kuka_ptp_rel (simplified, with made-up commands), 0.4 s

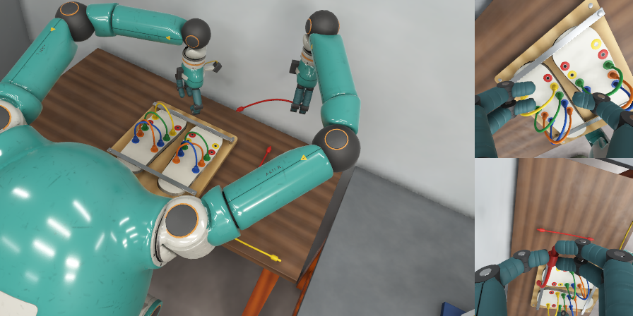R joints 142 72 -89 75 -70 107 19, 569 -291 1020, -4 -5 -100, -96 -27 5, 6, tips 0 -14 129, 12 9 130, -12 9 131. L joints 132 42 -75 88 -76 96 -54, 507 -3 921, 1 1 -100, -64 -77 -2, 42, tips 0 31 130, 12 -29 131, -12 -29 131. Torso joints 329. Base. Camera -280 -398 1752, 62 17 -76, 43 -89 15

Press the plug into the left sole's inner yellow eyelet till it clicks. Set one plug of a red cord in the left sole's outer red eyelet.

R: PTP_REL {A1 8.39, A2 -3.94, A3 -0.37, A4 6.84, A5 7.87, A6 3.21, A7 24.24}
R: GRIP(0.0)
L: PTP_REL {A1 3.08, A2 7.97, A3 -4.21, A4 5.73, A5 1.49, A6 0.11, A7 28.89}
SET_torso({t1 -1.0})
